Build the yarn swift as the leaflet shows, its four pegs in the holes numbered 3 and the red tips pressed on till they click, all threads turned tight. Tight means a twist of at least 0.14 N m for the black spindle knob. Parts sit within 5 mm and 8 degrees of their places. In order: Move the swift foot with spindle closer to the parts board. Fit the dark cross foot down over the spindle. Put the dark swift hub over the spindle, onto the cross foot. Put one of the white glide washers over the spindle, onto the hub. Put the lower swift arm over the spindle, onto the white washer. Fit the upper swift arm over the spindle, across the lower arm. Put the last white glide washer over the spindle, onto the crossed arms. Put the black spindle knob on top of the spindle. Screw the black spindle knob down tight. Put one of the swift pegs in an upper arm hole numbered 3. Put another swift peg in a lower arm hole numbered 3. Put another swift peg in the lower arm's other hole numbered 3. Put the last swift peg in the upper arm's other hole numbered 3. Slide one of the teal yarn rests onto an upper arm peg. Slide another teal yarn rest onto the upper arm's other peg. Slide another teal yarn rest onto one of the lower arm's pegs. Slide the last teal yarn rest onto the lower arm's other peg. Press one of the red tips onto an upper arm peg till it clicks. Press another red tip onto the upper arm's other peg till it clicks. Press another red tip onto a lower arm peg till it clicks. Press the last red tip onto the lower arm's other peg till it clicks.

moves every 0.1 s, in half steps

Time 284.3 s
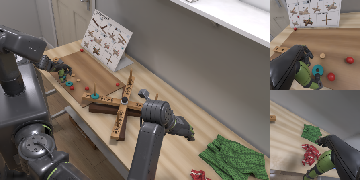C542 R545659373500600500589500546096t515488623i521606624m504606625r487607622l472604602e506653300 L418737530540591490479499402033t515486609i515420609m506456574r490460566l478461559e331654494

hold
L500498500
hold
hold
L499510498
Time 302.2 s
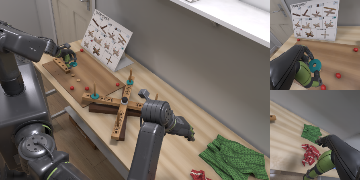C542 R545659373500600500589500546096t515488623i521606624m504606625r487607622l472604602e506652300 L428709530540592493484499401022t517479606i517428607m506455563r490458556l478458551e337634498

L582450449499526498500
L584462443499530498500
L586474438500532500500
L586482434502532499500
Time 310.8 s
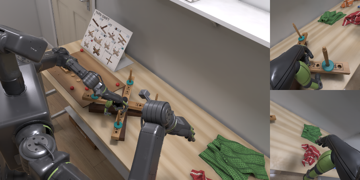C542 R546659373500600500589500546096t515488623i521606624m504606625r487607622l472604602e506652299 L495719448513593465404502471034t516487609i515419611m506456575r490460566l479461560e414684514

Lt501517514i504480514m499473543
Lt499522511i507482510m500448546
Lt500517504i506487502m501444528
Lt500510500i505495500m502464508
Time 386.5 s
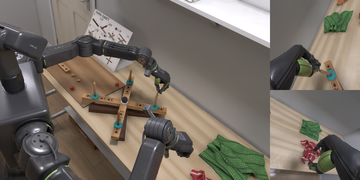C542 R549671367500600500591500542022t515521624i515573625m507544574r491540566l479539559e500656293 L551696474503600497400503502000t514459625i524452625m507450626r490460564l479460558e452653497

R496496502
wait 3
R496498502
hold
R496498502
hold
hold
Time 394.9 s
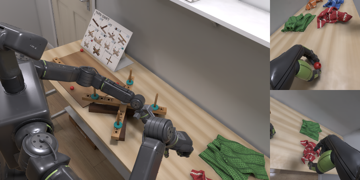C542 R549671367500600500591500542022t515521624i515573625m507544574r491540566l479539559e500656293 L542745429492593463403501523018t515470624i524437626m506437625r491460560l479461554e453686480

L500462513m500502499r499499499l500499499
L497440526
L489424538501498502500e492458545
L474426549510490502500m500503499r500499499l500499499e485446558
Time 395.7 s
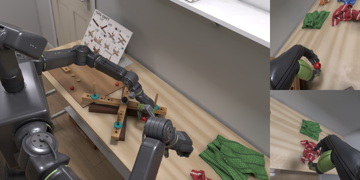C542 R549671367500600500591500542022t515521624i515573625m507544574r491540566l479539559e500656293 L530720450492597478400493505018t515470624i524437626m506437625r490458557l478459552e445669500

L438444575524478509500r500499498l500499499
L438446575522478510500e462448542
L438452575521480508500e460452538
L436462576521480508500e458462533
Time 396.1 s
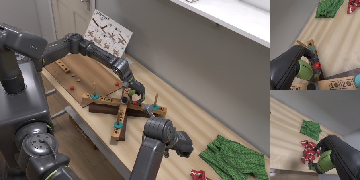C542 R549671367500600500591500542022t515521624i515573625m507544574r491540566l479539559e500657293 L518711465490599491401489490018t515470625i524437626m506437625r490457556l478458551e436658510

L435468579522478510500e456466529
L437474578525476511500
L437484578527476510500
L434490581527476510500
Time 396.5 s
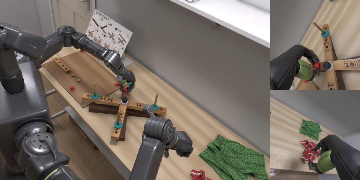C542 R549671367500600500591500542022t515521624i515573625m507544574r491540566l479539559e500656293 L503705484484598508406487468018t515470625i524437626m506437625r490457556l478458551e426652516

L430496583527476510500
L431498585527474510500
L431500585527474510500t502491497
L431502585525476511500
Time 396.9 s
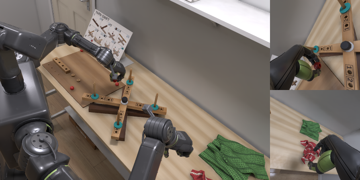C542 R549671367500600500591500542022t515521624i515573625m507544574r491540566l479539559e500656293 L488705502475594522415489449018t515470624i524437626m506437625r490457556l478458551e416651520

L433502584525476511500
L434506581527474510500
L436514576527474510500
L438522575526476508500e474496506
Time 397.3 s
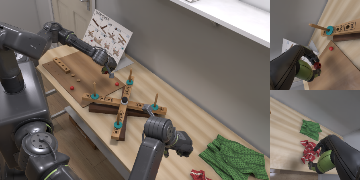C542 R549671367500600500591500542022t515521624i515573625m507544574r491540566l479539559e500656293 L476707518465588532425494434018t516470624i524437626m506437625r490457556l478458551e407652522

L440532574524478509500
L443542573523480507500
L442554571521482508500
L443564568520482506500
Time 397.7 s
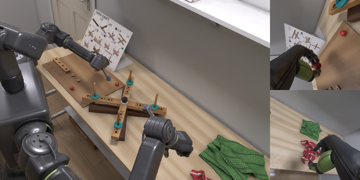C542 R549671367500600500591500542022t515521624i515573625m507544574r491540566l479539559e500656293 L461718536453578540438503422018t516470624i524437626m506437625r490457556l478458551e402654523

L448570564520482506500
L449572561519482507500e505526497
L451574560519482507500e511528495
L455568556518484505500e515532493
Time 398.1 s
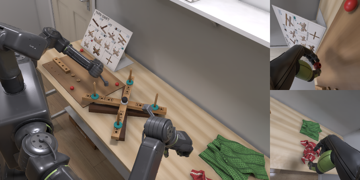C542 R549670367500600500591500542022t515521624i515573625m507544574r491540566l479539559e500657293 L450733550443570543449512415018t516470624i524437626m506437625r490457556l478458551e401661522

L460560547517486503500
L469546537512490503500
L480528523508492503500
L489512510504496500500
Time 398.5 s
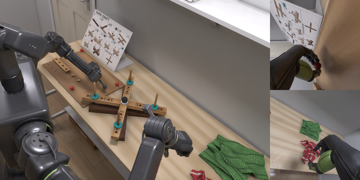C542 R549671367500600500591500542022t515521624i515573625m507544574r491540566l479539559e500656293 L444742557438565544455517412018t516470624i524437626m506437625r490457556l478458551e404666521

L496502502
hold
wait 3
L501498497
hold
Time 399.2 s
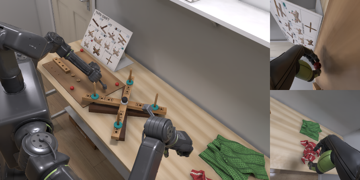C542 R549671367500600500591500542022t515521624i515573625m507544574r491540566l479539559e500656293 L445742557439565545455518412018t516470624i524437626m506437625r490457556l478458551e404667521

Lt500491498m499504498
hold
hold
Lt500492499i499505499
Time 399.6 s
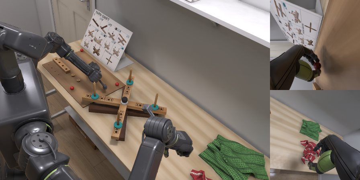C542 R549671367500600500591500542022t515521624i515573625m507544574r491540566l479539559e500656293 L445742557439565545455518412017t515470624i524437626m505438625r490457556l478458551e404667521

L497502499t500494499i499504499m501503499r500500501
L497504499l501501501
L499504498t501493498r500500502
L500504500
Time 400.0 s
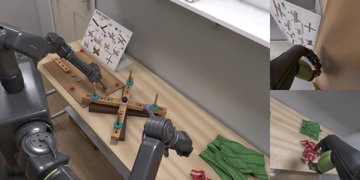C542 R549671367500600500591500542022t515521624i515573625m507544574r491540566l479539559e500656293 L445743557439565545455518412018t515470625i524437626m506438625r490458557l478459552e405667521

L500504500
L498504501
L497504499
L497504499
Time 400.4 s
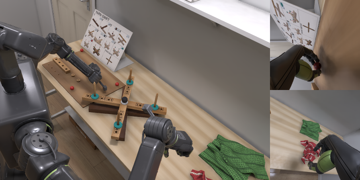C542 R549671367500600500591500542022t515521624i515573625m507544574r491540566l479539559e500656293 L445745557439565545455518412018t515470625i524437626m506438625r490457558l479459552e405668520

L500504500
L499498498
hold
hold
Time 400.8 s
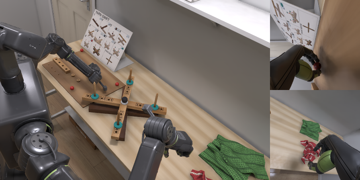C542 R549671367500600500591500542022t515521624i515573625m507544574r491540566l479539559e500656293 L445745557439565545455518412018t515470625i524437626m507438625r490457558l479459552e405668520

hold
hold
hold
Lt500494499i500503499m500502499
Lt500498500i500501500m500501500
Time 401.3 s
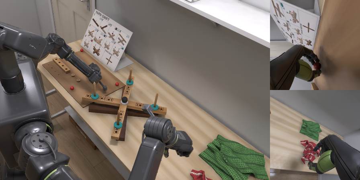C542 R549671367500600500591500542022t515521624i515573625m507544574r491540566l479539559e500656293 L445745557439565545455518412018t515470625i524437626m506438625r490457558l479459552e405668520

Lt500501500i500499500m500499500
L498498501t500503500i500497500m500497500
Lt500504500i500495500m500496500
hold
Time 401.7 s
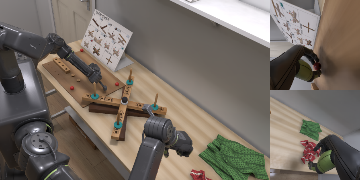C542 R549671367500600500591500542022t515521624i515573625m507544574r491540566l479539559e500656293 L445745557439565545455518412024t515473625i524435626m507435625r490457558l479459552e405668520

L497498499m500498500r500500502l500501502
Lm500499500r500502503l500501504
Lt500504500i499496500m500495500r500501503l500501503
hold
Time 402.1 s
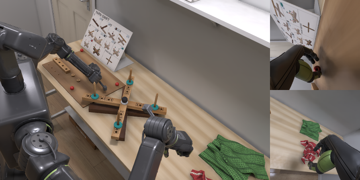C542 R549671367500600500591500542022t515521624i515573625m507544574r491540566l479539559e500656293 L445745557439565545455518412029t515476625i524431626m507432625r490459561l478460555e405668520

Lr500500502l500500502
L497496499l500500503
Lr500500502l500500502
Lr500500502l500500502
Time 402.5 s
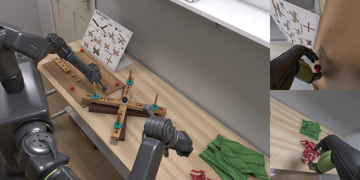C542 R549671367500600500591500542022t515521624i515573625m507544574r491540566l479539559e500656293 L444744557439565545455518412035t515479625i523428626m507428625r490459563l478460558e405668520

L500498500r500500502l501500501
Lr500500502
hold
Lr500501501l500501501
Lr500501501
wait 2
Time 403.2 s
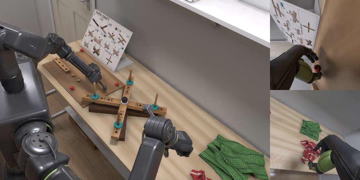C542 R549671367500600500591500542022t515521624i515573625m507544574r491540566l479539559e500656293 L445744557439565545455518412036t515479625i523428626m507428625r490460566l478461560e405668520

L496490500496502495500t500501499i500499499m500498500
L496482500489506490500
L495478503487508486500i500499500
L495480503486508484500
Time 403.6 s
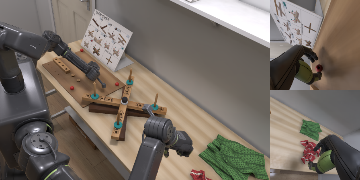C542 R549671367500600500591500542022t515521624i515573625m507544574r491540566l479539559e500656293 L444742557444571543453515413038t514479624i523427625m507426625r490460566l478461560e399665522

L493482503483508483500
L493480503481508482500
L491480504480510481500
L489482505479512479500
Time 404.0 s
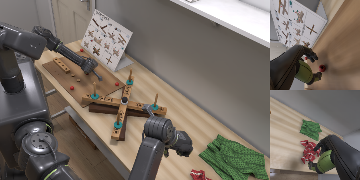C542 R549671367500600500591500542022t515521624i515573625m507544574r491540566l479539559e500656293 L444739558457583535449510414038t514480624i523427626m507426625r490460566l478461560e387660523

L489482505476512478500
L489482505476512476500
L489486505476512476500
L490488507476512476500
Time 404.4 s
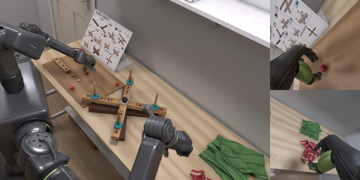C542 R549671367500600500591500542022t515521624i515573625m507544574r491540566l479539559e500656293 L442736558475594523443505418038t514480624i523427626m507426625r490460566l478461560e373655521

L490492507476512478500
L489492505477512480500
L491494504479512479500
L493498503480510481500
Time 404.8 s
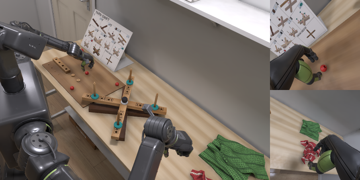C542 R549671367500600500591500542022t515521624i515573625m507544574r491540566l479539559e500656293 L441735559492599508436501423038t514480624i523427626m507426625r490460566l478461560e364653518

L492500502483508483500
L493500503484508485500
L494502501485508487500
L494504501488506488500
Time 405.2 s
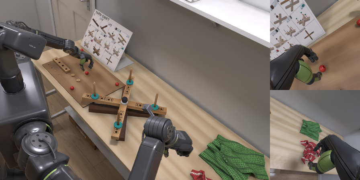C542 R549671367500600500591500542022t515521624i515573625m507544574r491540566l479539559e500656293 L441735560503600497432500427038t514480624i523427626m507426625r490460566l478461560e361652517

L494502501
hold
L499496498
hold
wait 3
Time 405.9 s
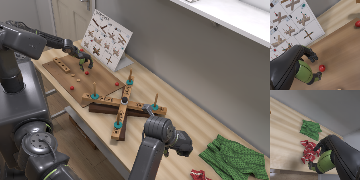C542 R549671367500600500591500542022t515521624i515573625m507544574r491540566l479539559e500656293 L441736560507600493431500428038t514480624i523427626m507426625r490460566l478461560e360652517

L500498496
hold
hold
hold
L497508499499496498500t501498500i500502500m500501500
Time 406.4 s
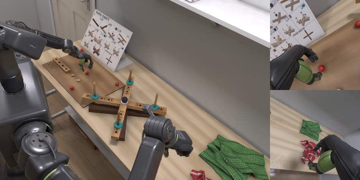C542 R549671367500600500591500542022t515521624i515573625m507544574r491540566l479539559e500656293 L441736559507600493431500428038t514480624i523427626m507426625r490460566l478461560e360652517

L496520500498494496500t501493499i500504499m500503499r500500498l501499498
L497526497498496496500t501498500i500502500m500501500r499500500l501500500
L498526496t500501501i500499500
L501520497r500500501l500500501
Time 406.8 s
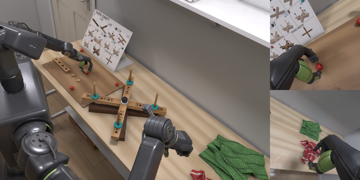C542 R549671367500600500591500542022t515521624i515573625m507544574r491540566l479539559e500656293 L440741559509599492433500426032t515476624i523430625m507428625r490460565l479461559e362653518

L501512497
L499504498
hold
hold
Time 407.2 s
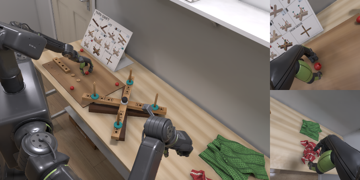C542 R549671367500600500591500542022t515521624i515573625m507544574r491540566l479539559e500656293 L441743559509599492433500426036t515479625i523428625m507428625r490460566l479461560e363654518

Lt500493500i500505500m500505500
hold
Li500505500m500505500
Lt500494500i500505500m500505500
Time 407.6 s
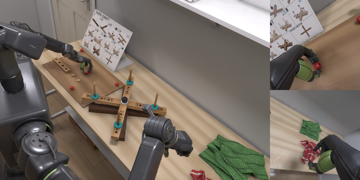C542 R549671367500600500591500542022t515521624i515573625m507544574r491540566l479539559e500656293 L441743559509599492433500426024t515472625i523433625m507433625r490460566l479461560e363654518

Lt500495500i500505500m500505500
Lt500495500i500505500m500505500
Lt500500499i500500499m500505500
Lt500497499i500502499m500501500
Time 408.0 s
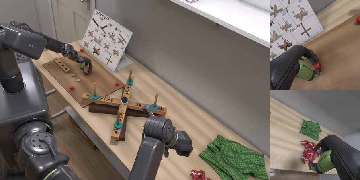C542 R549671367500600500591500542022t515521624i515573625m507544574r491540566l479539559e500656293 L441743559509599492433500426020t515471625i524435625m507438626r490460566l479461560e363654518

Lt501492498i500504499m500502499r500500499l500500499
Lt501489497i499506499r500500497l500500497
Lt501491498i499505499
Lt501493498r500500497
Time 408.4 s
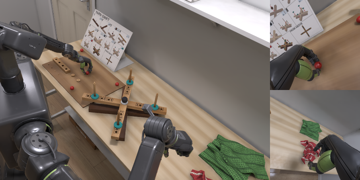C542 R549671367500600500591500542022t515521624i515573625m507544574r491540566l479539559e500656293 L441743559509599492433500426017t515469624i524435626m507438625r490460563l478461557e363654518

Lm500502499r500500497l501499498
Li499506499l501499498
hold
Lt501492498r500499498l500500498
L499490498l500500498
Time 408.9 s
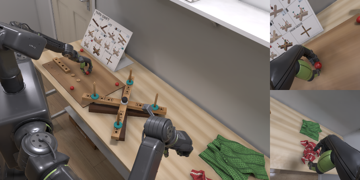C542 R549671367500600500591500542022t515521624i515573625m507544574r491540566l479539559e500656293 L441743559509599492433500426017t515469624i524435626m507438625r490460560l479460555e363654518

L497482497501500502500i499506498r500499498
L490476498503496505500l500499498
L484476499507492510500r499499498
L482478499510492513500
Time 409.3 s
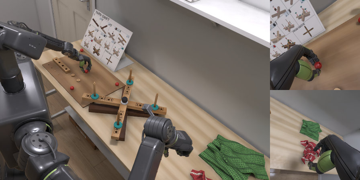C542 R549671367500600500591500542022t515521624i515573625m507544574r491540566l479539559e500656293 L439740559505600494435499424017t515469624i524435626m507438625r490459558l478459552e361653517

L478482499511490515500m499502499
L476482500512490516500
L476482500513490518500t502491498r500499499
L473484499516488519500i499507498l500499499
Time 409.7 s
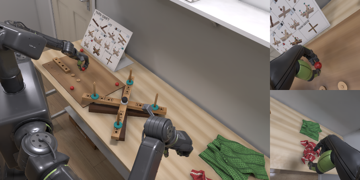C542 R549671367500600500591500542022t515521624i515573625m507544574r491540566l479539559e500656293 L434736560493600503441498420017t514469624i524435626m506438624r490458557l478459552e359652516

L471484498516486521500
L466486498516486521500r500499499
L467488500517484523500
L465490501518484525500
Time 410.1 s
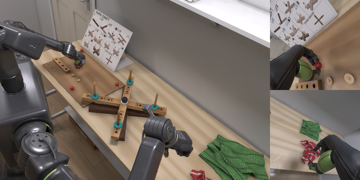C542 R549671367500600500591500542022t515521624i515573625m507544574r491540566l479539559e500656293 L426734560476596514450500413016t515468624i524435626m506439624r490457556l478458551e359652516

L466492498519484527500
L466496498519484527500
L467500500518484525500
L467502500515486524500
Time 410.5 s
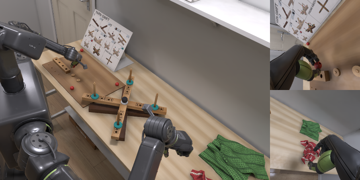C542 R549671367500600500591500542022t515521624i515573625m507544574r491540566l479539559e500656293 L418733561457587522460504408016t515468624i524435626m506439624r490457556l478458551e363653518

L469504499515486522500
L473504499516488519500
L473506499514488520500e529506511
L476508500512490516500
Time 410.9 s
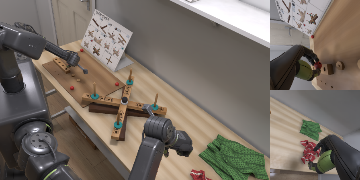C542 R549671367500600500591500542022t515521624i515573625m507544574r491540566l479539559e500656293 L411734561441577526468508405016t515468624i524435626m506439624r490457556l478458551e369656520

L478508501511490515500
L479512499509490515500
L482510499509492514500
L488506499
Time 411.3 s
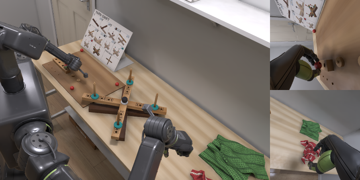C542 R549671367500600500591500542022t515521624i515573625m507544574r491540566l479539559e500656293 L407736562432568527474512404016t515468624i524435626m506439624r490457556l478458551e374658521

hold
hold
hold
L499498498
L499502498
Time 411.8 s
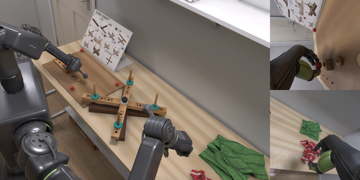C542 R549671367500600500591500542022t515521624i515573625m507544574r491540566l479539559e500656293 L406737562431567527474512404016t515468624i524435626m506439624r490457556l478458551e374658521

L499504498
L499504498
L500504500
L499504498
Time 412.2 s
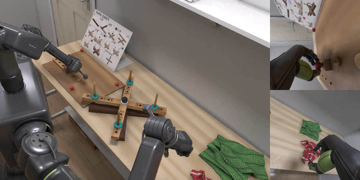C542 R549671367500600500591500542022t515521624i515573625m507544574r491540566l479539559e500656293 L406738562431567527474512404016t515468624i524435626m506439624r490457556l478458551e375659521

L499504498
L499504498502500499500
L497504499
L497504499
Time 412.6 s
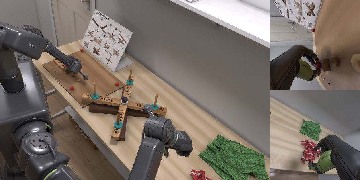C542 R549671367500600500591500542022t515521624i515573625m507544574r491540566l479539559e500656293 L406739562431567527474513404016t515468624i524435626m506439624r490457556l478458551e376659521

L499498498
L497496499t501492498i499508498m501501500
hold
hold
